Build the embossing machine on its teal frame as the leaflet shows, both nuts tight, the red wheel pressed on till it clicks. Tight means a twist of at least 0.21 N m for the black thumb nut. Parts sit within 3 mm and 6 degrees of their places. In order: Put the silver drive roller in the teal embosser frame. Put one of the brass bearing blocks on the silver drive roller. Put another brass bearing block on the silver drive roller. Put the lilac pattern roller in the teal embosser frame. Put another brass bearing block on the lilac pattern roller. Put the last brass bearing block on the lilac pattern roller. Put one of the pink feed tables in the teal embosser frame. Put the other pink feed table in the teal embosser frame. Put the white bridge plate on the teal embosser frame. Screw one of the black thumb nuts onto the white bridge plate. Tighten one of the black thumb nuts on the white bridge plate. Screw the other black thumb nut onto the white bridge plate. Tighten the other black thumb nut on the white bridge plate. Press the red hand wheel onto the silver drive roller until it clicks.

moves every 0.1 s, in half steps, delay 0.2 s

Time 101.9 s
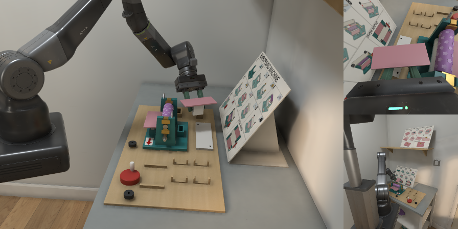C526 R527630524520574436404500471039e459520530

R494496480500538500500
R494496480500538500500
R494498482500536500500
R492498482498536500500
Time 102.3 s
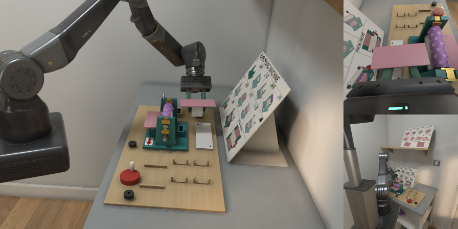C526 R526629520501574433400500499039e464524528

R492498484498538500500
R492498484500538500500
R492498484500536500500
R490498486500536500500
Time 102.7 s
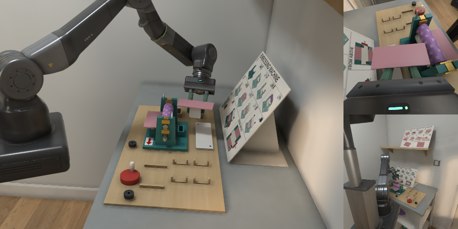C526 R524629516482574435404500527039e469528525

R490500486500538500500
R490500488500538500500
R490500488500538502500
R490500488500536502500
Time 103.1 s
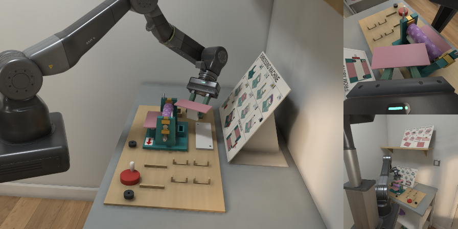C526 R523630513464574443415500553039e473531522

R490500488500536500500
R490500490500538500500
R490500490500538500500
R490500492500536502500
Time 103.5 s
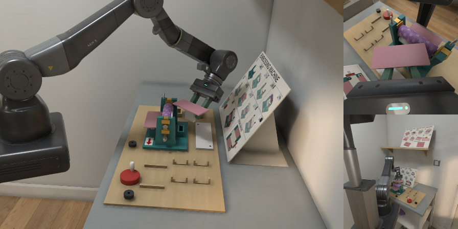C526 R521630511449573455434500575039e477533517

R490500492500536502500
R490502492500538500500
R490502492500538500500
R490502492500538502500
